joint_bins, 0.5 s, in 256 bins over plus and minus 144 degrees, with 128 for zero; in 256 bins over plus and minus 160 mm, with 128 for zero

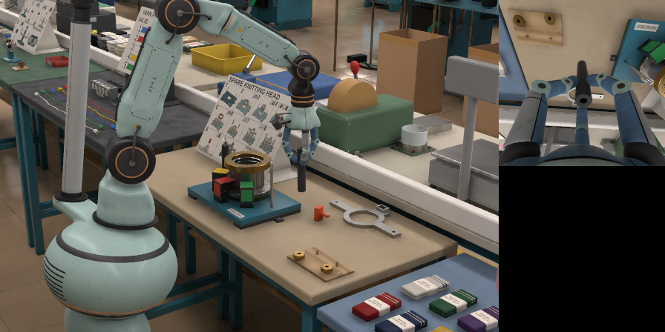R joints 25 7 107 4 58 -88, 382 -180 234, 0 -1 -100, 48 88 -1, 14, tips 0 -14 145, 14 8 146, -12 7 145. Torso joints 260. Base. Camera -891 -1615 937, 57 74 -35, 79 -61 0

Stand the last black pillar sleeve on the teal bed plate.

113 125 125 125 134 139 32 128 128 128 128 128 128 128 128 128 128 128 128 128
